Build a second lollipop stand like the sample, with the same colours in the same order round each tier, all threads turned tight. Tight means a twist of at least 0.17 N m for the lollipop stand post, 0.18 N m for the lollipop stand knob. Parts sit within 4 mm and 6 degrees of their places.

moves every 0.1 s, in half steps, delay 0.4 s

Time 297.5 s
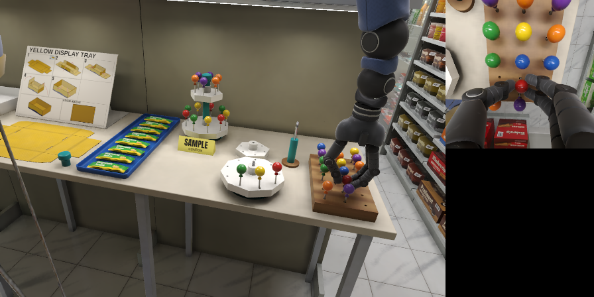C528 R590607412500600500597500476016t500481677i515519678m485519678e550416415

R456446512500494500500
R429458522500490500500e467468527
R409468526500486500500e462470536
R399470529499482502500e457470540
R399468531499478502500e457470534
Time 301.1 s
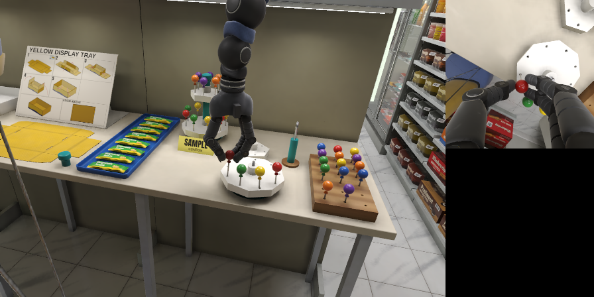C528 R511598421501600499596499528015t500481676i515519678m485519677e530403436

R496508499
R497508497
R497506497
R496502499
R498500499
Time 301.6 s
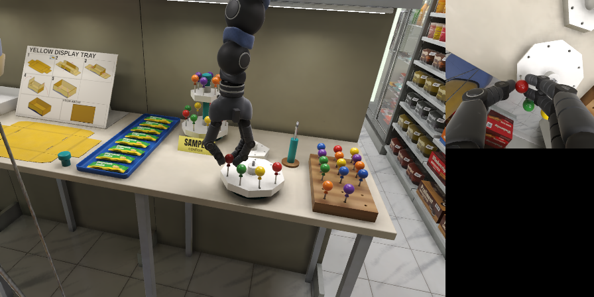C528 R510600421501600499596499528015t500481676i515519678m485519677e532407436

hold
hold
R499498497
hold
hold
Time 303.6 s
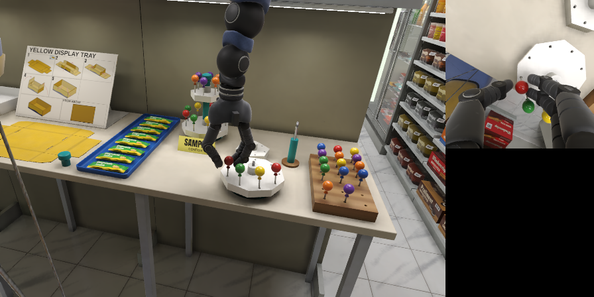C528 R510602421501600499596499528027t500475677i515524678m485524678e533409436

R499490497
R499474497
R499458497
R501444498
R511446499e481448489
R531458502500504500500e486458487
R556476504500510500500e500476481
R580492506500516500500e515490474
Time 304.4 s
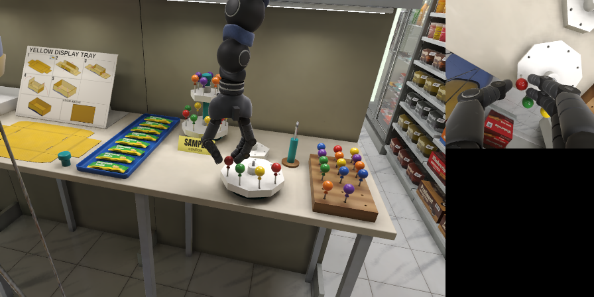C528 R510598422501600499596499528027t500474677i515524678m485524678e531404435

R597500506500520500500e522500472
R604500506502524501500e525504471
R606498507502526501500e527506471
R604500504500528500500
R602504504501528498500
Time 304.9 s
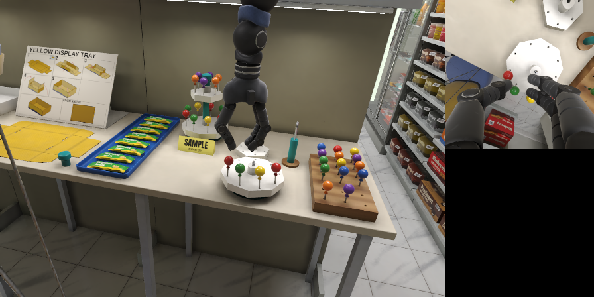C528 R521589423501600499598499521028t500474677i515524678m485524678e529393430

R604510504501528498500
R605510502501526498500e537536473
R604506504501524498500e531534477
R594506503501520498500e530536481
R575512503502514501500e532542481
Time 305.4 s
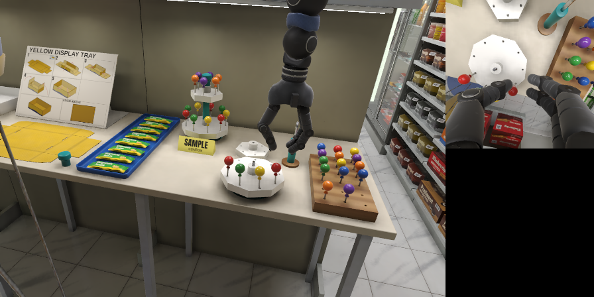C528 R552590425500600500600500495028t500474677i515524678m485525678e537395420

R552520501
R528524499501502498500
R510522497
R501512498
hold
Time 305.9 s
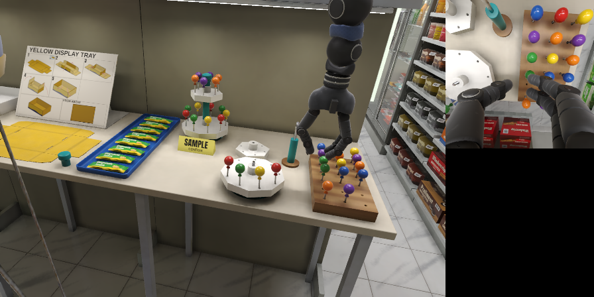C528 R575594426499600500597501477028t500474677i515524678m485525678e543400416

R498498499
R499498497
hold
hold
hold
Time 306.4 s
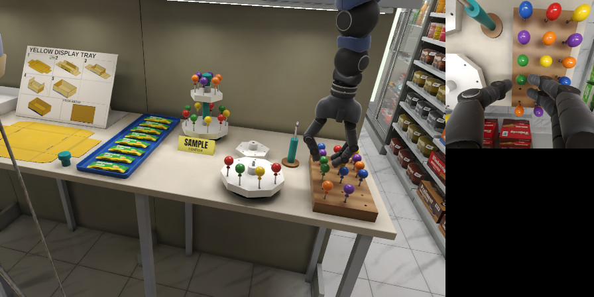C528 R579599426500600500597500476028t500474677i515524678m485525678e546406415

R499506497
R499516496
R499522496
R499522497
R497522497
R497518497t500505500i500496500m500497500
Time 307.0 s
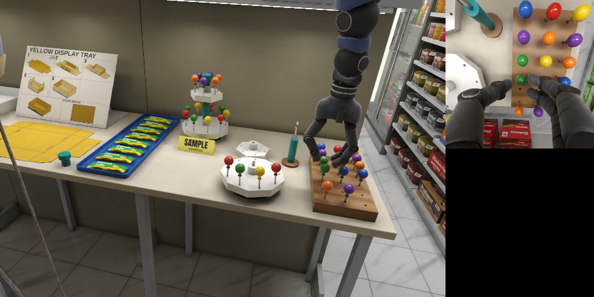C528 R580600426500600500597500476028t500474677i515524678m485525678e547408414

R498508499t500506500i500495500m500496500
R498502499t500506500i500495500m500496500
Rt500504500i500495500m500496500
Rt500500499i500500499m500496501
Rt500504499i500497499m500499500
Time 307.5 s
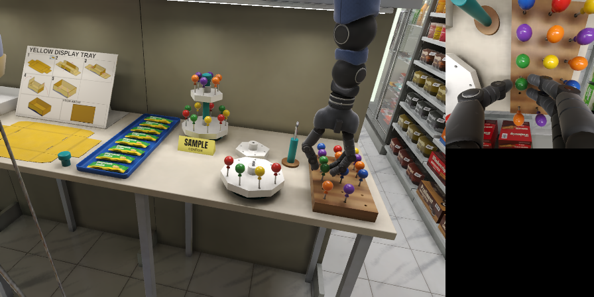C528 R580606426500600500597500476023t500477677i515523678m485523678e549413414

Rt500509497i500494498m500497498
R499494497t500511496i500492497m500495497
R499480497
R499462497i500491497m500494498
R496444499
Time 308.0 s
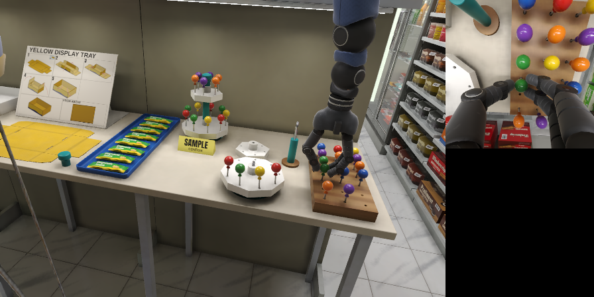C528 R579607426500600500597500476018t500479677i515521678m485519679e550413413

R492436497t500508497
R477440500
R456448504t500510497m500493498e474462514
R431460510t500508497m500494498e472466520
R409470513
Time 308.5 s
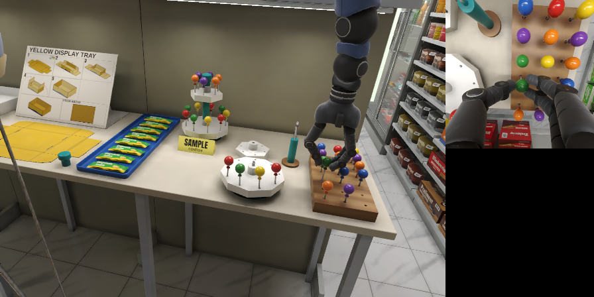C528 R580600426500600500597500476016t500482676i515521678m485520678e547407414

R394474514
R391472515
R390472517t500509497e472476520
R393476516t500508497e471482524
R391482515e475490523
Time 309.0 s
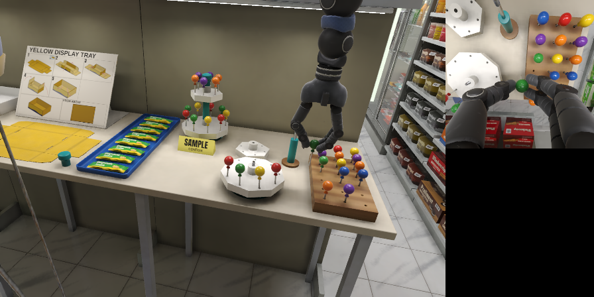C528 R566588428500600500597500476016t500482676i515521678m485519677e538394418

R389490515e481500523
R389504508e490514528
R394518501e498530531
R410532497e509546529
R432540494e514556526
